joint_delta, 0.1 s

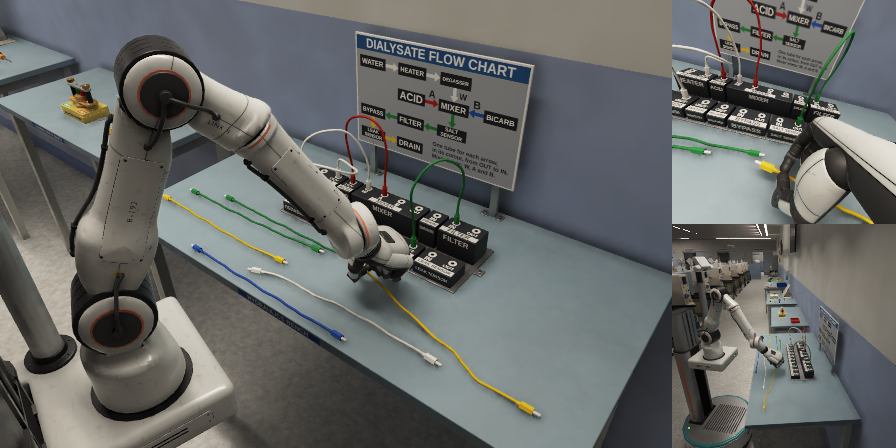R joints 11 17 129 79 28 -93, 573 40 37, -6 34 -94, 100 7 -4, 0, tips 25 56 155, 26 75 157, 9 64 89, -14 61 79, -31 59 72. Torso joints 524. Base. Camera 18 -717 836, 44 69 -57, 82 -57 -5

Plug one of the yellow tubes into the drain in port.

R485480505477492524500t500509496i502492496m500499501r500501499l501500501
